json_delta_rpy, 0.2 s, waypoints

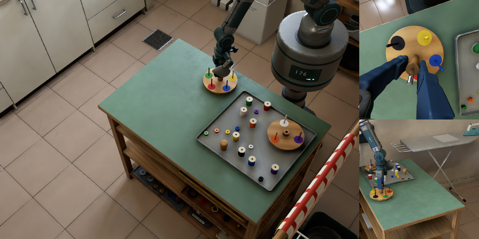R 284 -400 897, 0 1 -100, 85 52 0, 26. Base. Camera 1568 -210 2331, -55 -18 -81, -26 96 -4

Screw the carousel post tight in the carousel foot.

{"arm": {"position": {"x": 0.7, "y": -5.6, "z": -1.4}, "rotation": {"roll": -0.4, "pitch": -0.1, "yaw": -29.5}, "grip": 0.20}, "base": {"forward": 0.1, "left": 0.1, "turn_left": 0.0}}
